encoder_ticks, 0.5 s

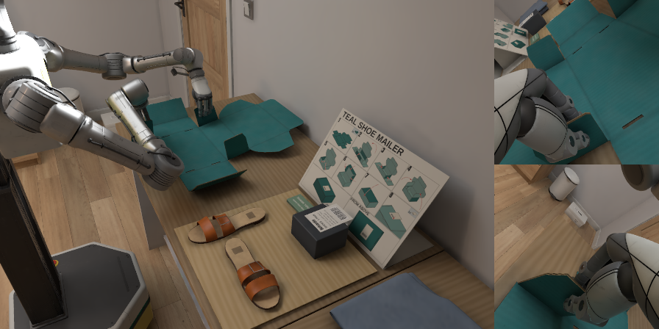R joints 46 18 -67 127 37 -78 8, 415 138 69, 20 0 -98, 0 100 0, 0, tips 17 40 134, 24 53 135, 8 54 135, -12 54 132. L joints 50 39 -38 90 86 -79 -44, 663 138 68, 1 0 -100, 0 100 0, 0, tips 17 -40 134, 24 -53 135, 7 -53 134, -11 -53 131. Torso joints 702. Base. Camera 163 -1292 857, 37 73 -57, 89 -45 0
2575,2248,1284,3490,2468,1158,2136,0,17,40,134,24,53,135,8,54,135,-12,54,132,2613,2488,1619,3076,3029,1155,1544,0,17,-40,134,24,-53,135,7,-53,134,-11,-53,131,702,0,0,2048

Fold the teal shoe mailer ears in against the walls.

2597,2254,1308,3458,2503,1174,2114,0,20,74,117,20,35,126,6,45,130,-12,47,128,2557,2521,1622,3196,2991,1182,1598,0,20,-72,118,21,-36,127,6,-47,130,-11,-50,130,702,0,0,2048
